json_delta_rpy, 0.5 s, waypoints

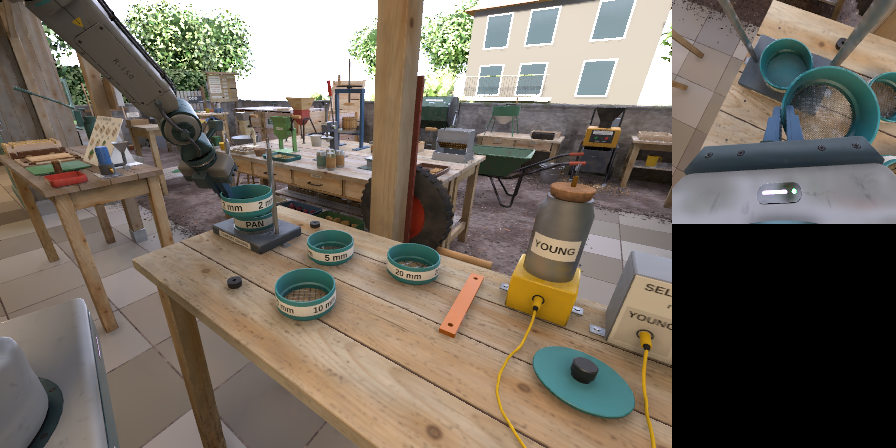R 481 390 168, 43 36 -83, 64 -77 0, 6. Base. Camera 220 -355 408, 58 71 -40, 77 -64 -1

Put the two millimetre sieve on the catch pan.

{"arm": {"position": {"x": 33.8, "y": 97.7, "z": -27.4}, "rotation": {"roll": 0.0, "pitch": -0.5, "yaw": 12.8}, "grip": 0.00}}
